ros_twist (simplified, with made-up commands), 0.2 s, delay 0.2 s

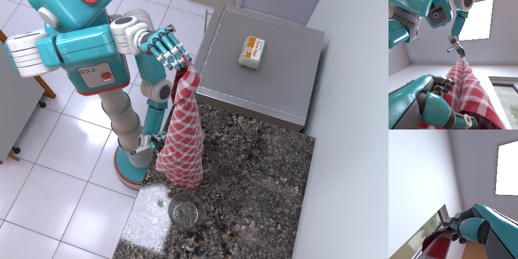R 322 208 1666, 86 49 -12, 10 8 99, 0, tips 9 39 79, 16 33 83, 3 28 82, -8 28 81, -18 30 72. L 320 131 1213, 84 22 50, 54 -23 -81, 55, tips 10 1 82, 14 -63 83, 2 -63 83, -8 -64 80, -18 -64 70. Camera 614 129 2122, -34 12 -93, 27 96 3

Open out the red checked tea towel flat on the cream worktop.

right_twist: {linear: {x: -0.002, y: 0.000, z: 0.002}, angular: {x: 0.00, y: 0.00, z: 0.00}}
right_gripper: {position: 0.000}
right_thumb: {thumb_x: 0.000, thumb_y: 0.000, thumb_z: 0.000}
right_index: {index_x: 0.000, index_y: 0.000, index_z: 0.000}
right_middle: {middle_x: 0.000, middle_y: 0.000, middle_z: 0.000}
right_ring: {ring_x: 0.000, ring_y: 0.000, ring_z: 0.000}
right_little: {little_x: 0.000, little_y: 0.000, little_z: 0.000}
left_twist: {linear: {x: -0.002, y: 0.000, z: 0.001}, angular: {x: 0.00, y: 0.00, z: 0.00}}
left_gripper: {position: 0.055}
left_thumb: {thumb_x: 0.000, thumb_y: 0.000, thumb_z: 0.000}
left_index: {index_x: 0.000, index_y: 0.000, index_z: 0.000}
left_middle: {middle_x: 0.000, middle_y: 0.000, middle_z: 0.000}
left_ring: {ring_x: 0.000, ring_y: 0.000, ring_z: 0.000}
left_little: {little_x: 0.000, little_y: 0.000, little_z: 0.000}
